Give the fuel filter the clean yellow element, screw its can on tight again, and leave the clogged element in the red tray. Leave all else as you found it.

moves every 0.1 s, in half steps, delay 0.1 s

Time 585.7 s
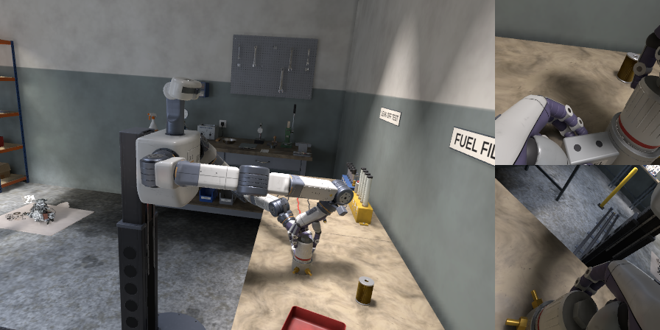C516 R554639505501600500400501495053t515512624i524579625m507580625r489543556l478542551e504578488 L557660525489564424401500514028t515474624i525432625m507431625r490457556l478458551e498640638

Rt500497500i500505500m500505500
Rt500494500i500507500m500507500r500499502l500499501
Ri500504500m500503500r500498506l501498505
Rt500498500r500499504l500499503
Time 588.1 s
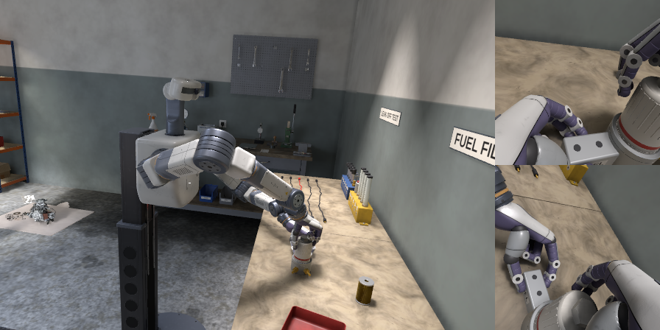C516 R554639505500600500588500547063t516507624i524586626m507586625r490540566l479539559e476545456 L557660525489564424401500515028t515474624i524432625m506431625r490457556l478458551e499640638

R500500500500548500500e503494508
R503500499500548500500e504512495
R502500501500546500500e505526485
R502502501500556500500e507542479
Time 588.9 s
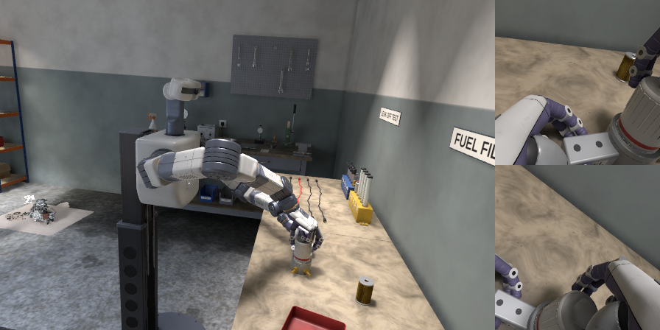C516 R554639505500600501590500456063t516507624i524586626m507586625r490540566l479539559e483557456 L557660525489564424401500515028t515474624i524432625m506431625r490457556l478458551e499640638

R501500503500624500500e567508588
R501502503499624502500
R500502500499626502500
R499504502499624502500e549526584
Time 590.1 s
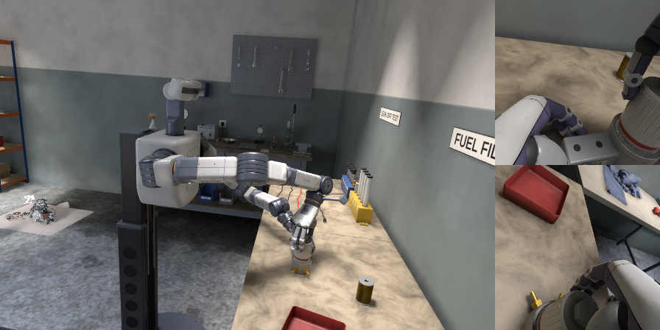C516 R554639505500600500438500422054t515512624i524581626m506583625r490540566l479539559e502569486 L557660525489564424401500515028t515474624i524432625m506431625r490457556l478458551e499640638

R500500500500460500500t503534492i498483497m500483496e492478488
R500500500500428500500i499483498m500483496r500500497l501500497
R500500500500400500500t501535491i499481497m500481495r500500497
R500500500500384500500l501501498e468454446
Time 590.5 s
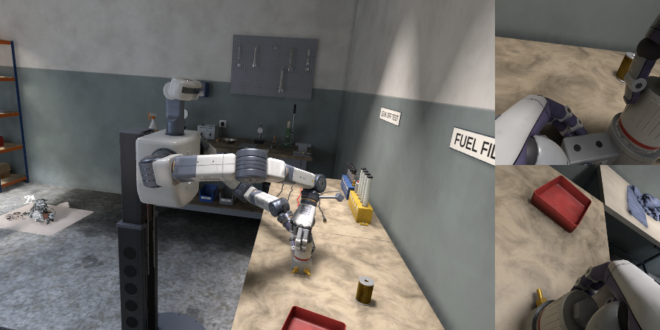C516 R554639505500600500473500404050t516514624i524579625m506580625r490540562l479539556e500564482 L557660525489564424401500515028t515474624i524432625m506431625r490457556l478458551e498640638

R501500498500376500500r500500497l500500498
R501500498500374500500e454458428
R500500500500376500500m499483496r500501497l500500498
R500500500500376500500e442480416
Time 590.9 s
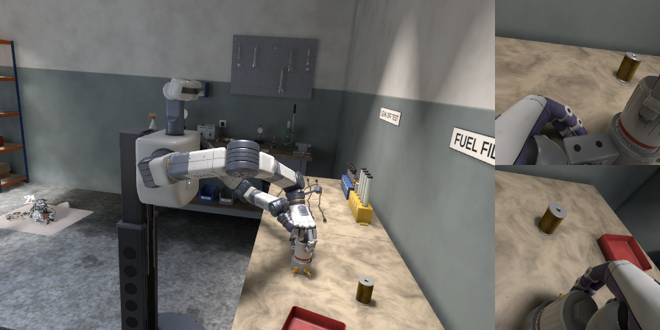C516 R554639505500600500543500410050t516514625i524579625m506580625r490540560l479539554e494558473 L557660525489564424401500515028t515474624i524432625m506431625r490457556l478458551e498640638

R500500500500376500500r500501498l500501498
R501500498500376500500e431524402
R499500497502378501500
R501500498503386499500t500535490r500501499l500501499
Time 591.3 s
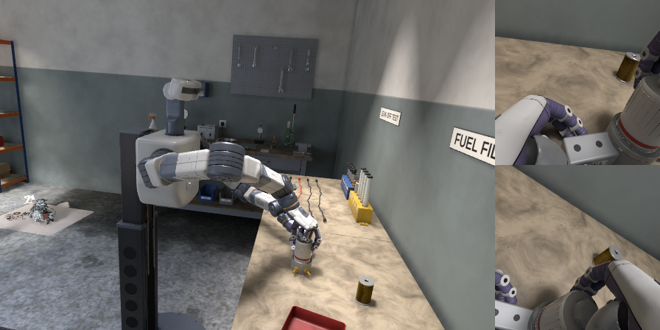C516 R554639506499600499598501478050t516514625i524579625m505580625r490541557l478541552e480559452 L557660525489564424401500515028t515474624i524432625m506431625r490457556l478458551e498640638

R501502498503402499500e457510456
R501502498503418499500
R503502497500428500500r499501499l500501499
R505500498500432500500e488536479
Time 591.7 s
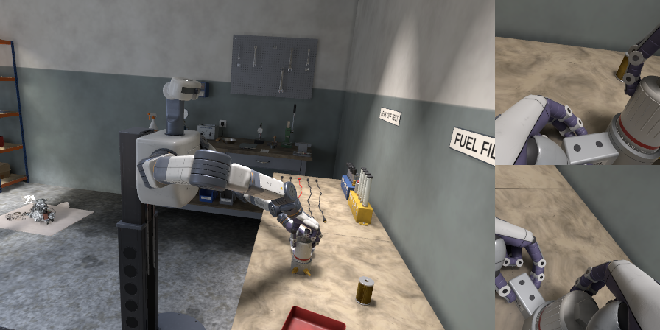C516 R553639506499600500593501536050t515514624i524579625m505580625r490542556l478542551e473561445 L556660525489564424401500515028t515474624i524432625m506431625r490457556l478458551e498640638

R505500498500432500500e491564476
R506502496502432501500e497586479
R504502495502428501500
R503500497502420501500
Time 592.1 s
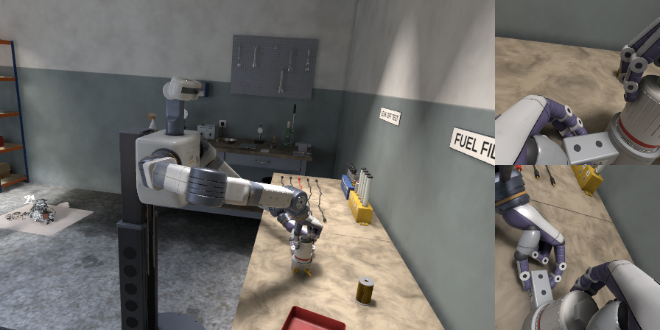C516 R554639505500600499568500573050t515514624i524579625m505580625r490542556l478542551e473573442 L557660525489564424401500515028t515474624i524432625m506432625r490457556l478458551e498640638

R503500499500414500500
R504502500500404500500
R504502500499392502500
R504502500501380503500e581522581
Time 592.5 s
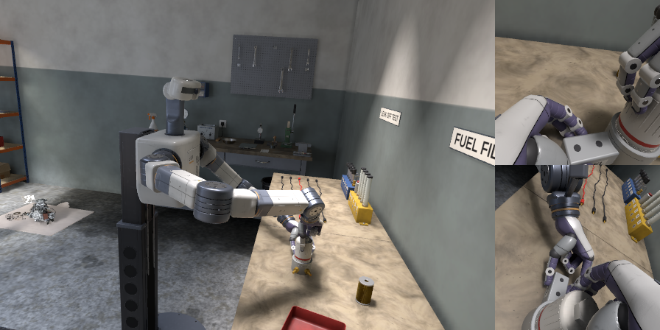C516 R554639505501600499514501599050t515514624i524579625m505580625r490542556l478542551e480582447 L557660525489565424401500514028t515474624i524432625m506432625r490457556l478458551e498640638

R504502502501374503500 Lt500467487i498516495
R504500502499374502500
R503502503499374502500e576502621
R502502501499374502500
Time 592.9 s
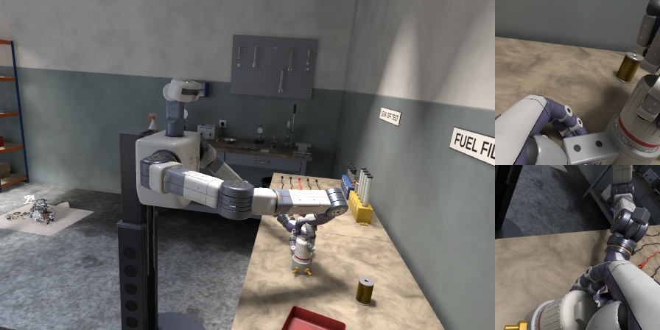C516 R554639505501600500438501579050t515514624i524579625m505580625r490542556l478542551e495584466 L557660525489565424401500514028t515474624i524432625m506432625r490457556l478458551e499641638

R501500503499376502500
R501500503497384503500e540476600 Le498500499
R499500502497396503500e528462579
R499500502497418501500t500522496i499489498m501489497e516458551
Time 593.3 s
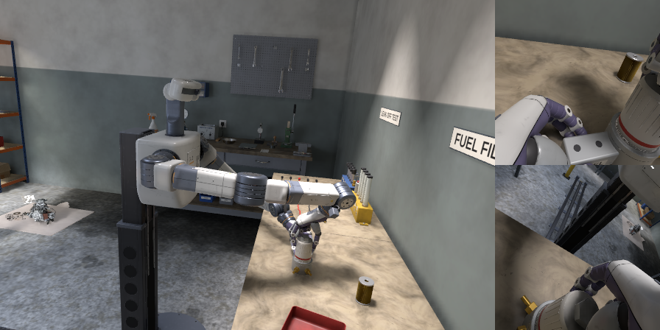C516 R554639505501600501401501515050t515514624i524579625m505580625r490542556l478542551e503580485 L557660525489564424401500514028t515474624i524432625m506432625r490457556l478458551e498640637

R497500503499452502500t500504500i500498500m500498500
Rt500499500i500502500m500502500
Rt500497500i500504500m499504500
Rt499493499i500508500m500508500r500499502l500499501
